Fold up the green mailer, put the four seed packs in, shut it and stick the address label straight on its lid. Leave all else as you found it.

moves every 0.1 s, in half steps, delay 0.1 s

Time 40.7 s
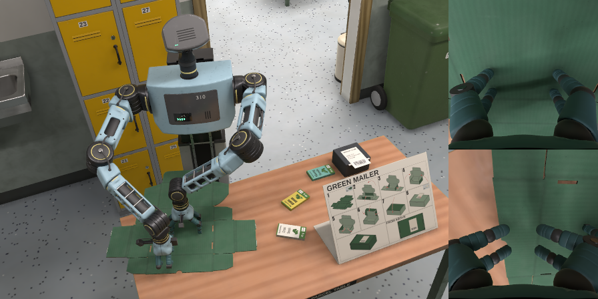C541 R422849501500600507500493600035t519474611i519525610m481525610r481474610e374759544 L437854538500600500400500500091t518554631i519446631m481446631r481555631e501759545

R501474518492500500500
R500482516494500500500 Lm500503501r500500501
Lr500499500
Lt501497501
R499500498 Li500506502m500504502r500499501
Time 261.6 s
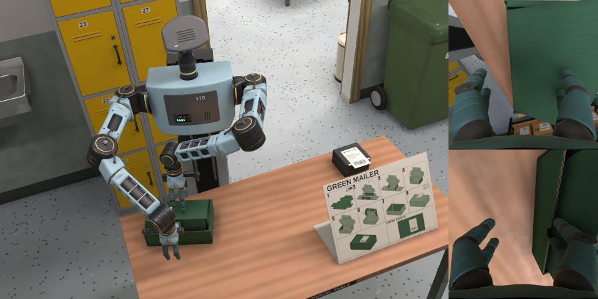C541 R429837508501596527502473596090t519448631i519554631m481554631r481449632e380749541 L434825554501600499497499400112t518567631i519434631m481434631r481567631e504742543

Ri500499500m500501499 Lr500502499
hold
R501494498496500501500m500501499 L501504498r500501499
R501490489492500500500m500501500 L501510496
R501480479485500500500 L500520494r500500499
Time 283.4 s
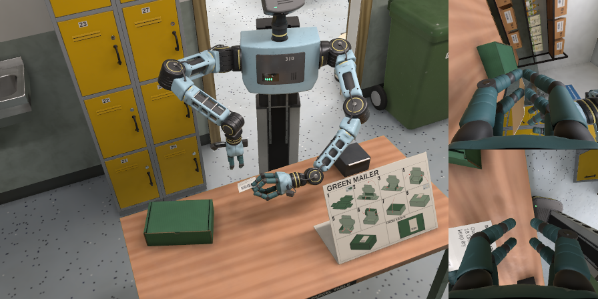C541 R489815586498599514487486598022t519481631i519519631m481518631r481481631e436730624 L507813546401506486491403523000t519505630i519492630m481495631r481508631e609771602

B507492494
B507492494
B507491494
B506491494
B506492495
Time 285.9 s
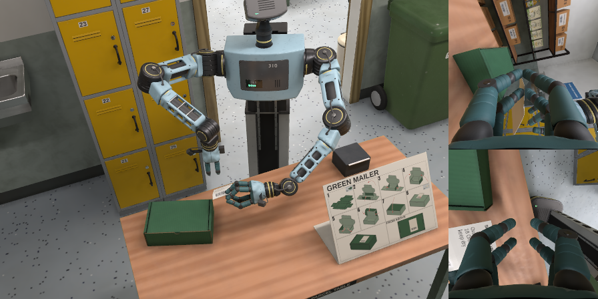C541 R466815580499599514494486599022t519481631i519519631m481518631r481481631e416730621 L481813539400506493492403524000t519505630i519492631m481495631r481508631e587771587

B507491494
B507491494
B507492494
B506492495
B506493495
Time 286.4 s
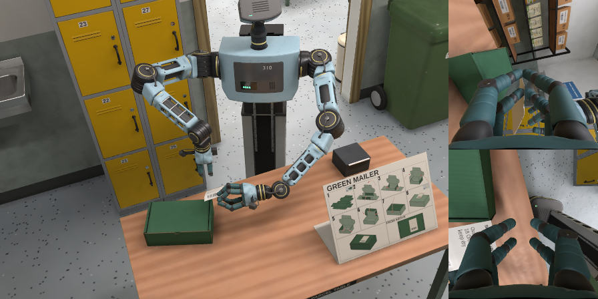C541 R459815578500599514496486599022t519481631i519519631m481518631r481481631e410730620 L474813537400506495493403524000t519505630i519492631m481495631r481508631e580771583

B505493495
B505494496
B504495497
B504496497
Lr500496498 B502497497
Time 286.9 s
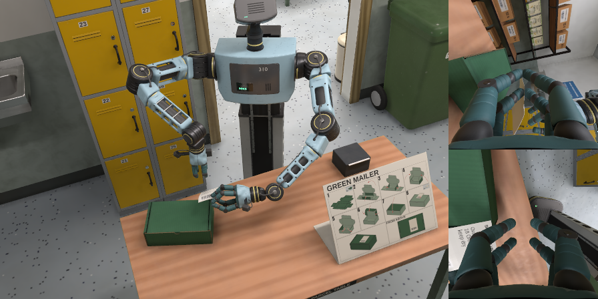C541 R455815577500599514498486599022t519481631i519519631m481518631r481481631e406730620 L468813536400506496493403524000t519505630i519492631m481495631r481508631e575771580

B501498499
Li500503498
B501499500
B502498499
Li500503499 B502497498
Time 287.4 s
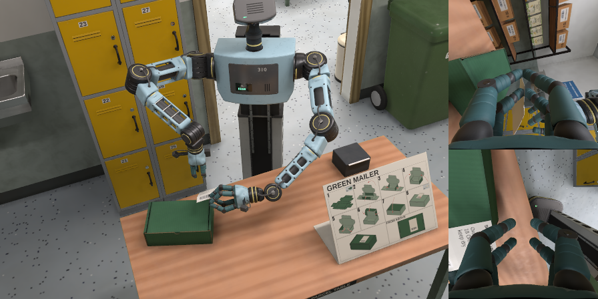C541 R454815577500599514498486599022t519481631i519519631m481518631r481481631e405730620 L467813536400506497493403524000t519505630i519492630m481495631r481508630e574771579

B503496497
B504496496
B505495496
B505494496
B505492495
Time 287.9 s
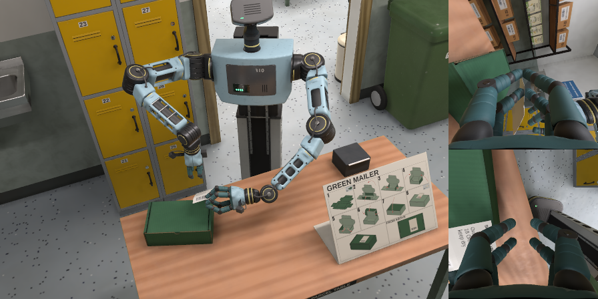C541 R450815576500599514499486599022t519481631i519519631m481518631r481481631e402730620 L463813535400506498493403524000t519505630i519492630m481495631r481508630e571771577

B506492494
B507492494
B507491494
B507491494
B507491494
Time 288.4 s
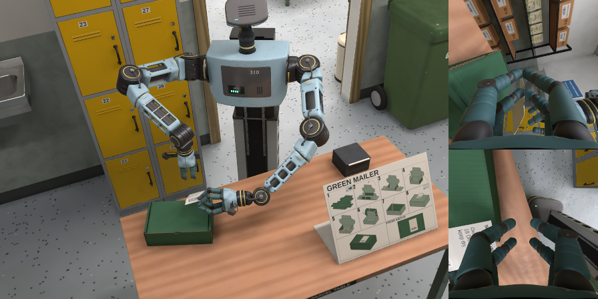C541 R443815575500599514501486599022t519481631i519519631m481518631r481481631e396730620 L456813533400506500494403524000t519505630i519492630m481495631r481508630e564771573

B507492494
B506492495
B506492495
B506493495
B505494495
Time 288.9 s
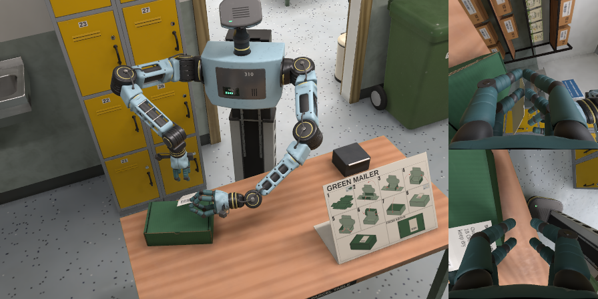C541 R437815574500599514503486599022t519481631i519519631m481518631r481481631e391730619 L448813532400506502494403524000t519505630i519492630m481495631r481508630e558771570

B504495496
B504495497
B503496498
B502497498
hold
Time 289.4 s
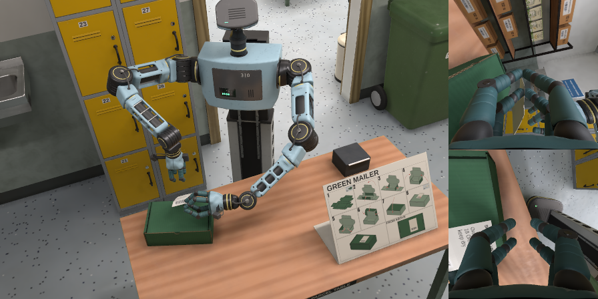C541 R433815574501599514504486599022t519481631i519519631m481518631r481481631e387730619 L444813531400506503495403524000t519505630i519492630m481495631r481508630e553771568

hold
B501499500
hold
hold
hold
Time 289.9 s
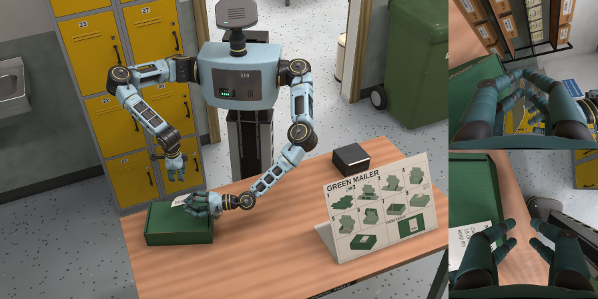C541 R432815574501599514505486599022t519481631i519519631m481518631r481481631e386730619 L443813531400506503495403524000t519505630i519492630m481495631r481508630e552771567

hold
hold
hold
hold
hold
L485508498500498500500
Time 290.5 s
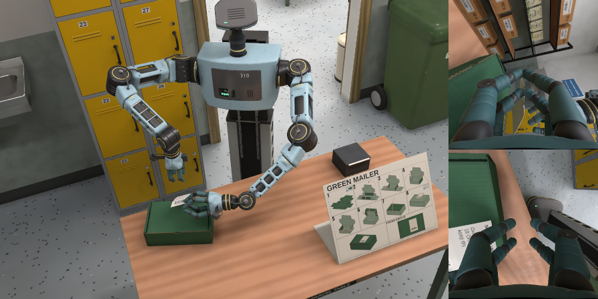C541 R432815574501599514505486599022t519481631i519519631m481518631r481481631e386730619 L443813531400506503495403524000t519505630i519492630m481495631r481508630e552771567

L469516494
L460526490
R500500500 L462530489502498499500
R499508490 L475534490501496498500
R500516477 L488532493503496495500
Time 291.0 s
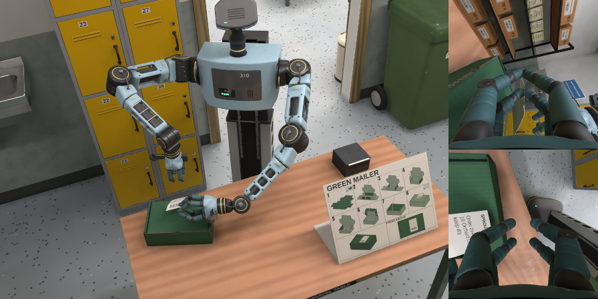C541 R432815574501599514505486599022t519481631i519519631m481518631r481481631e386730619 L438817529400506503495403524000t519505630i519492630m481495631r481508630e543774570

R501522467 L498526494504494484500i500504498
R500526463500498500500 L505520495505494474500
R500526463 L505516495505492464500
R498526463500498500500 L505516495504492460500i500504499
R498526463 L503514497503492458500
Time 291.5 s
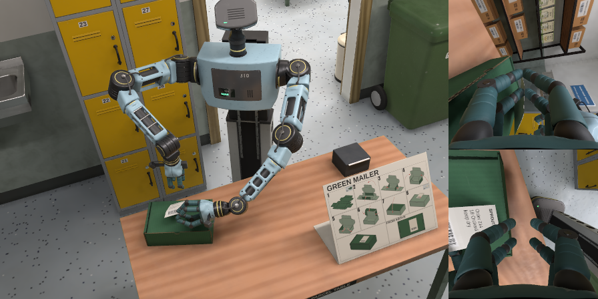C541 R432819567501599515504485599022t519481631i519519631m481518631r481481631e389732615 L436823527402518500482404521000t519505630i519492630m481495631r481508630e540773570

R498526463500500500500 L503514497503492458500
R498526463500500500500 L503514497505492457500
R499524465 L503514497506492459500
R500518475 L504510499502494470500
hold
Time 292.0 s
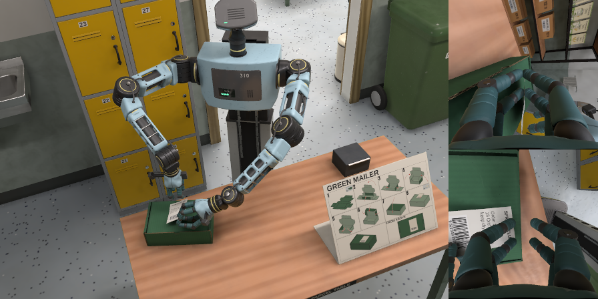C541 R431825559501599516503484599022t519481631i519519631m481518631r481481631e393736609 L436827526411546496454413516000t519505630i519493630m481495631r481508630e538761566

L504500501
hold
hold
R502498501
hold
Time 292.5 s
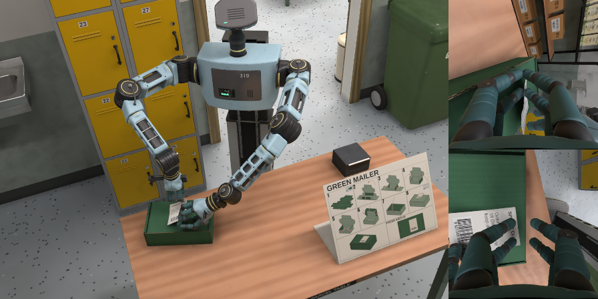C541 R431826558501599515503485599022t519481631i519519631m481518631r481481631e394737608 L437828526415552494448416515000t519505630i519493630m481495631r481508630e536757566

Li500503498
L503496503
hold
L503496503i500503499
L503498503
hold
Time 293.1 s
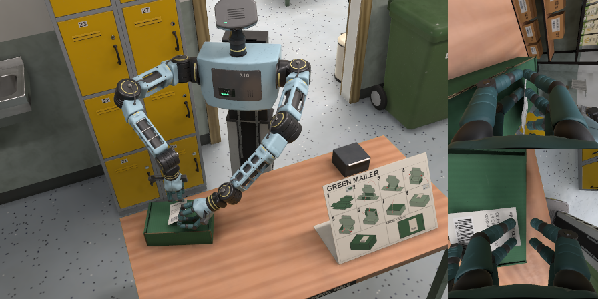C541 R431826557501599515504485599022t519481631i519519631m481518631r481481631e394737608 L436828526415552494448416515000t519505630i519492630m481495631r481508630e537757566

hold
R501510498
R502520491
R501526489
R502524491498500501500
R502522493
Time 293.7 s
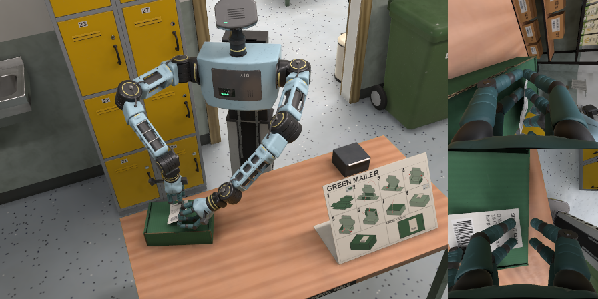C541 R431829556501599515503485599022t519481631i519519631m481518631r481481631e396739606 L437828526415552494448416515000t519505630i519492630m481495631r481508630e537757566

R501520498496498501500
R501520498494500502500
R501520498
R501514498496500501500
hold
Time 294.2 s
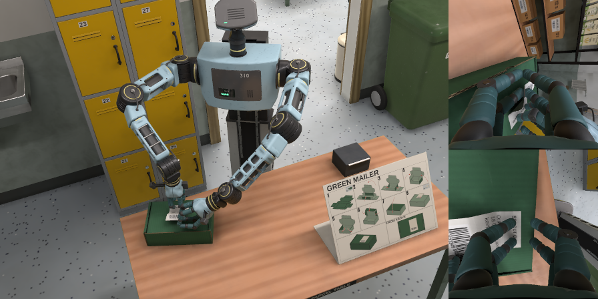C541 R431833555500599513503487599022t519481631i519519631m481518631r481481631e396741605 L437828526415552494448416515000t519505630i519492630m481495631r481508630e537757566

R501508502 Lt500499500i500502499m500502499r500498499
Rt500498501 L502498501501500502500t500504500i500498500m500496500r500502500
Rr500497501 L502498501501500504500t500506501i500496501m500492501r500504501
Lt500507501i500494501m500491501r500506501
Rt500496501r500496501 L502498501501502504500t500506500m500491500
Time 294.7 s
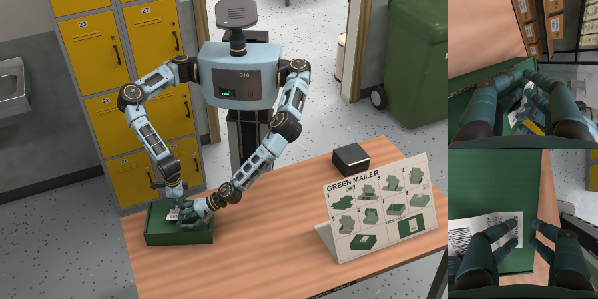C541 R431834554500599511503489599020t519483630i519519631m481518631r481483630e396741605 L437828526414551494448416515001t519508631i519491630m481493631r481510631e537758566

Rt500496502r500495502 L502496499499502504500m500493500r500503500
hold
Rt500496502
Rr500495502
Rt500495502r500494502 L504500501m500499499
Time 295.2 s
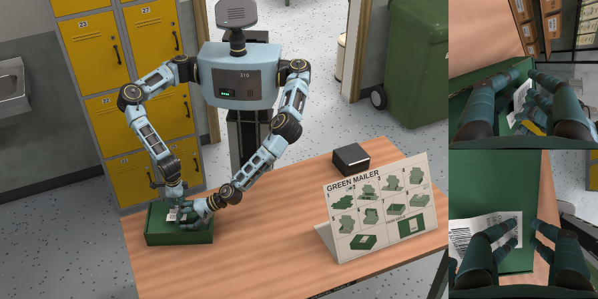C541 R431833554500599511503489599020t519482631i519519631m481518631r481483631e396741605 L436827526413549495451414516012t519514631i519486631m481484631r481514631e537759566

hold
Lm500500499
Rt500495502r500494502
Rr500493502 Lm500501500
L503498497
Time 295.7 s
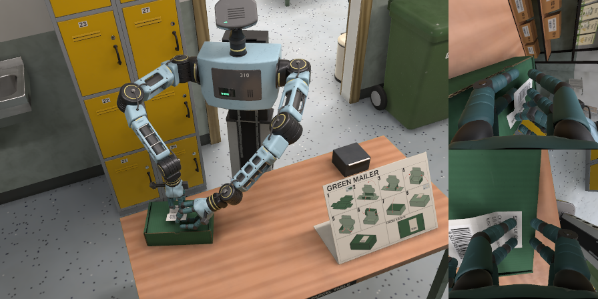C541 R431833555500599511503489599021t519482631i519519631m481518631r481482631e396741605 L436827526413549495451414516012t519514631i519486631m481484630r481514631e537759566

Rt500494501
Rr500493502 L501498496
L501500496
L501500496m500501501
Rr500493502 L501500496
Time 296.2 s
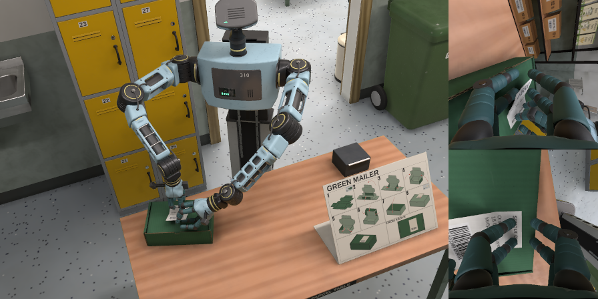C541 R431833555500599511503489599022t519481631i519519631m481518631r481482631e396741605 L437827526413549495451414516012t519514631i519486631m481485631r481514631e537759566

Rr500493502 L501500496
L502500493
Rr500493502
L502498493m500502499
hold
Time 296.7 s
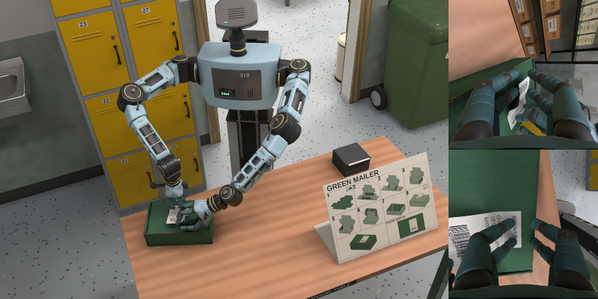C541 R431833554500599511503489599023t519479631i519519631m481518631r481481631e396741605 L437827525413549495451414516012t519514631i519486631m481485632r481514631e536760567

Rt500497501 L500498494
Rt500498501 L502498493m500502499
Rt500499501 L502498493m500503499
Rt500501500i500498500m500498500r500501500 L502498493
Rt500506498i500492498m500492498r500509497 L502498493m500502499
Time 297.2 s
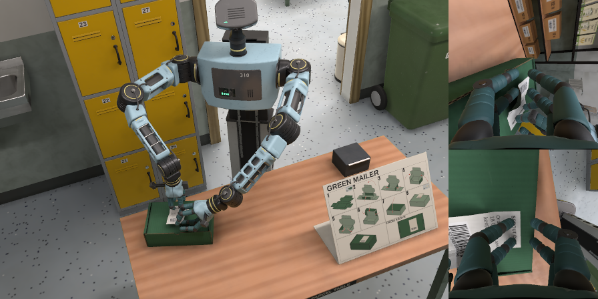C541 R431833554500599511503489599024t519479631i519519631m481518631r481480631e396741605 L436827524413549495451414516012t519514631i519486631m481485632r481514631e535760567

Rt500510497i500487496m500487496r500515495 L501500496m500499500
Ri500490496m500490496r500512496 Lm500499500
Rt500503500i500497499m500497499r500504499 L501498498
Rt500492503i500510503m500510503r500490503
Rt500490504 L502498499
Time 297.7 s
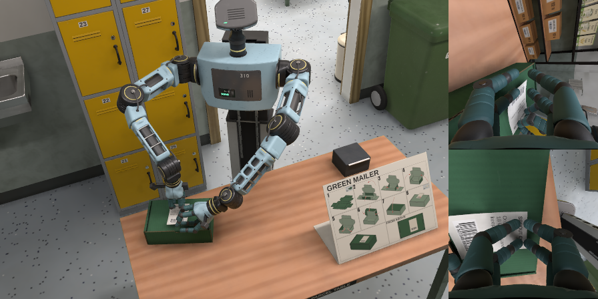C541 R431834554500599512503488599003t519489628i519508628m481508627r481492627e397742605 L437827522413549495451414516012t519514631i519486631m481486631r481514631e535760567

Rt500489504
Rt500489503r500492502
Rt500489503
Rr500494502
Rt500491502
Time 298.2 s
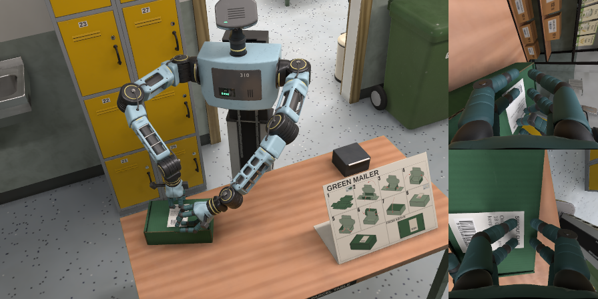C541 R431834555500599512503488599020t519483630i519518631m481518631r481482630e397741605 L437827522413549495451415516012t519514631i519486631m481486631r481514631e534761568

Rt500490502r500495502
hold
Rt500491502r500495502 L500500500
hold
hold
L502500499
Rt500493502r500495502
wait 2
Rr500494502 L503498495501500502500
Rt500494502 L503496489502500506500t500501500i500499499m500498500r500501500
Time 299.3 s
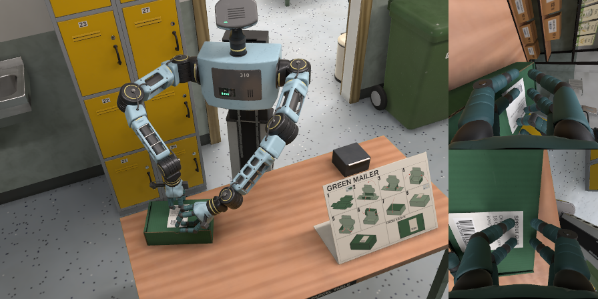C541 R431833555500599511503489599023t519480631i519519631m481518631r481482631e396741605 L436827522413549495451414516012t519514631i519486631m481486631r481514631e534761568

L517486487
L533476491502500506500t500503500i500497500m500497500r500503500
Rt500495502 L548462495i500497500m500497500r500503500
L556456502t500503500i500497500m500497500r500503500
R501496502r500493502 L561452502t500504500i500496500m500496500r500504500
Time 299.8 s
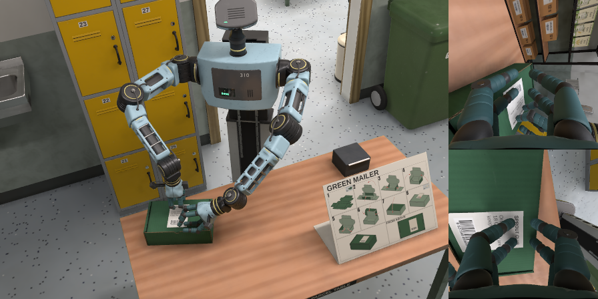C541 R431833555500599511503489599022t519480631i519519631m481518631r481482631e396741605 L440824520412547495453413515017t519517631i519484631m481484631r481516631e539759566

R501480502499500498500 L561452504500502500500
R501472487496500499500t500495502 L564450506t500505500i500495500m500495500r500505500
R500470469494500500500t500501500r500500499 L562448506
R501478448492500500500t500505498r500504498 L550458507
R501490434490500501500r500505498 L531474506
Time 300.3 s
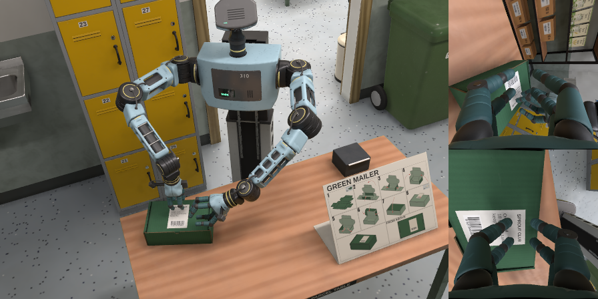C541 R431830552500600510503490599027t519475633i519519631m481518631r481476633e396740606 L453814520412547495453413515028t519522631i519479631m481478631r481522631e555749562

R500502430490500501500
R498512432492500500500
R498520447494500500500t500501500r500501500
R499528465
R502528483496500501500
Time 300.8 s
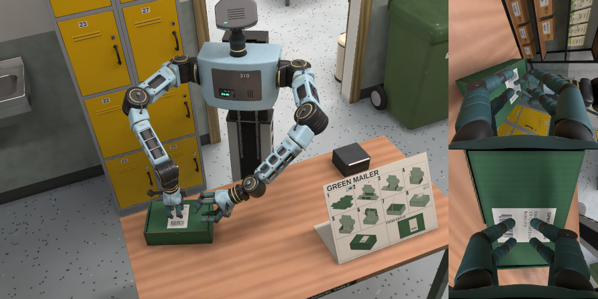C541 R430831539501600505503495600022t519480631i519519631m481518631r481480631e402743601 L456811520412547496453413515030t519523631i519477631m481477631r481523631e558746562

R500526494
R502518499
hold
hold
Rt500499500
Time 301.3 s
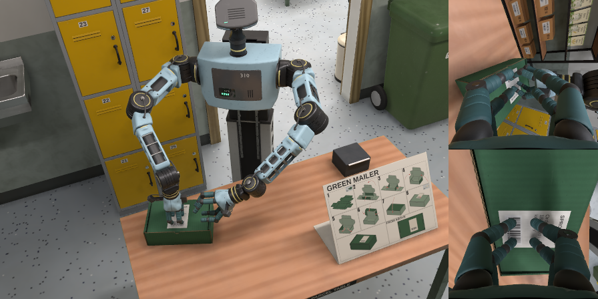C541 R430834536500600503503497600021t519482631i519519631m481518631r481481631e405746599 L456811521412546496454413515030t519523631i519477631m481477631r481523631e558746562

hold
Rm500501500
Rm500501501
Rt500498501
hold
Ri500501501m500502501
R500502508t500489501i500510501m500511501r500490501e500494500 Lt500509500i500491500m500491500r500509500
R500482525498500501500t500480500i500518500m500519500r500482500 Lt500510500i500490500m500490500r500510500
R501460541t500479500i500521500m500522500r500480500 Li500491500
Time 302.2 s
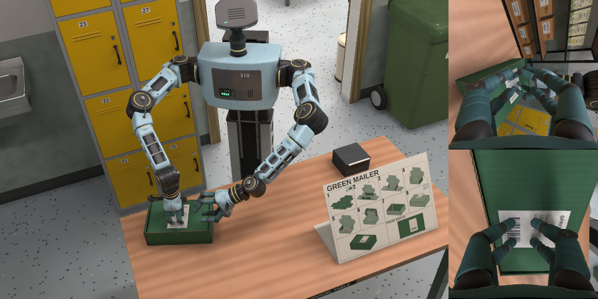C541 R431834536500600503503497600027t519478631i519521631m481521631r481478631e405746599 L456811521412546496453413515037t519527631i519474631m481474631r481526631e558746562

R502438553496500499500t500486499i500514499m500516499r500487499
R501428560t500499500i500503500m500503500r500497500
R502428562498500499500t500505500i500497500m500497500r500503500
R502436555498500501500m500495500
R502456537m500496500 L502500501
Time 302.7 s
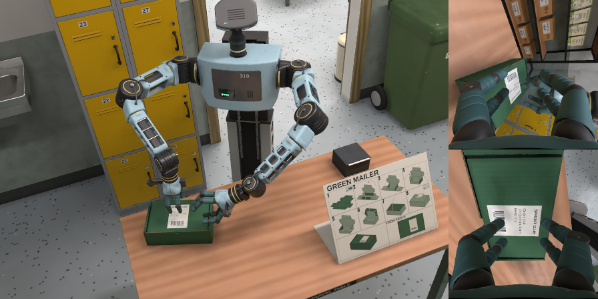C541 R431823547500600500503500600055t519464631i519535631m481536631r481465631e396736606 L456811521412546496454413515049t519533631i519468631m481468631r481532631e559746562

hold
R502492508t500501500
hold
hold
hold
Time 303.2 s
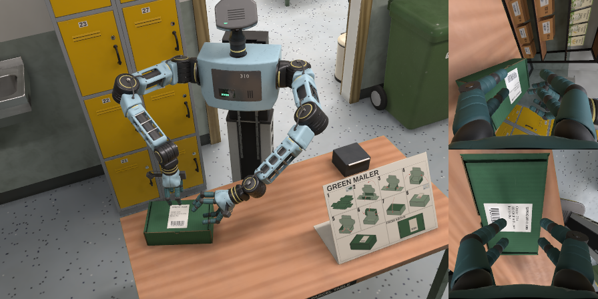C541 R431819550500600500503500600051t519467631i519534631m481533631r481466631e393733610 L456812521412546496453413515049t519533631i519468631m481468631r481533631e559746562

hold
R501498502
hold
hold
L501498504
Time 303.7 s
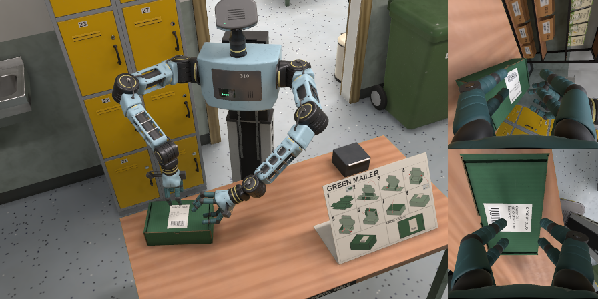C541 R431818550500600500503500600051t519467631i519534631m481533631r481466631e393733610 L456811521412546496453413515049t519533631i519468631m481468631r481533631e559746562

hold
hold
hold
hold
hold
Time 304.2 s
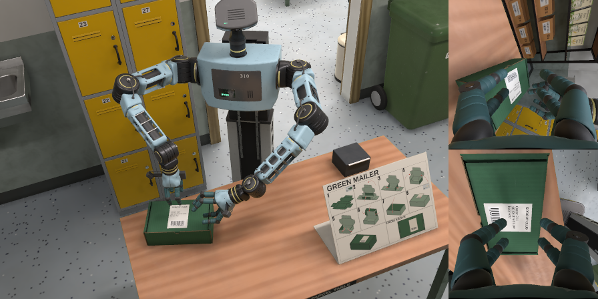C541 R431818550500600500503500600051t519467631i519534631m481533631r481466631e393733610 L456811521412546496453413515049t519533631i519468631m481468631r481533631e559746562

done
